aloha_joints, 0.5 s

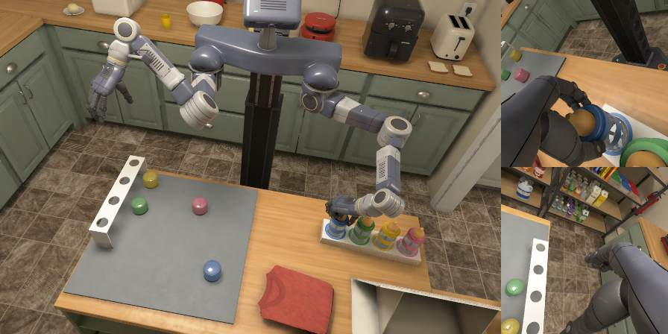R joints -8 108 46 95 -77 -115 -57, 399 -416 405, 0 1 -100, 91 -42 0, 96, tips 15 -12 123, 21 106 124, 4 106 125, -13 107 122, -28 104 102. L joints 60 88 -93 63 122 -105 -117, 438 351 119, 0 0 -100, 57 82 0, 49, tips 20 -14 124, 25 -78 125, 6 -78 124, -10 -43 56, -22 -41 51. Torso joints 612. Base. Camera 1198 104 1113, -68 -7 -73, -17 98 7
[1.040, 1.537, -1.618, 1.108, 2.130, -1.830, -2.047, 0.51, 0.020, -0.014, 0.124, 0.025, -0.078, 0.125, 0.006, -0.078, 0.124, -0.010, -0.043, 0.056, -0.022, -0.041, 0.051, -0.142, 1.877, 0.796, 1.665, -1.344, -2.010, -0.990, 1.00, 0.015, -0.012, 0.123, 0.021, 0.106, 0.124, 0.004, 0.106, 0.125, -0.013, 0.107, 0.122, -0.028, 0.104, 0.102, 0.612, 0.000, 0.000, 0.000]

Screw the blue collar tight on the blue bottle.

[1.016, 1.522, -1.633, 1.089, 2.100, -1.847, -2.103, 0.36, 0.019, -0.055, 0.112, 0.022, -0.057, 0.121, 0.006, -0.058, 0.119, -0.010, -0.043, 0.056, -0.021, -0.041, 0.051, -0.145, 1.876, 0.794, 1.663, -1.344, -2.010, -0.985, 1.00, 0.015, -0.012, 0.123, 0.021, 0.106, 0.124, 0.004, 0.106, 0.125, -0.013, 0.107, 0.122, -0.028, 0.104, 0.102, 0.611, 0.000, 0.000, 0.000]
